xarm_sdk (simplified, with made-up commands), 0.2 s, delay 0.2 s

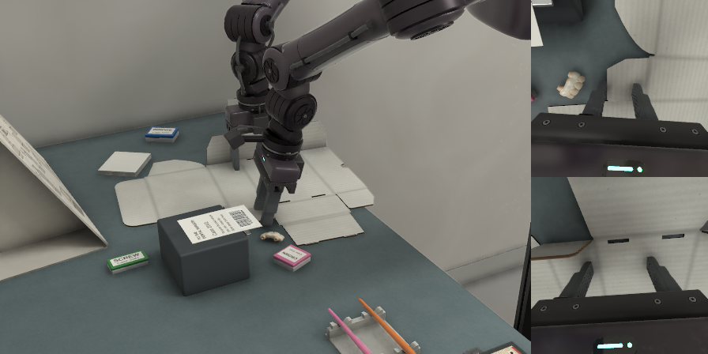R 512 -179 15, 0 -1 -100, -99 -16 0, 77. L 527 43 20, 23 -8 -97, 11 -99 11, 36. Base. Camera 649 1084 614, -11 -89 -45, -99 14 -3
right.set_servo_cartesian([511.9, -179.2, 14.7, -180.0, -0.3, -80.6])
right.set_gripper_position(595)
left.set_servo_cartesian([526.8, 42.5, 20.0, 173.4, -12.9, 7.8])
left.set_gripper_position(281)
base.move(0.0, 0.0, 0.0)

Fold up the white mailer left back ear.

right.set_servo_cartesian([509.6, -178.9, 2.1, -180.1, 0.0, -80.2])
right.set_gripper_position(599)
left.set_servo_cartesian([531.0, 33.9, 38.0, 165.7, -7.0, 14.6])
left.set_gripper_position(272)
base.move(0.0, -0.1, 0.0)
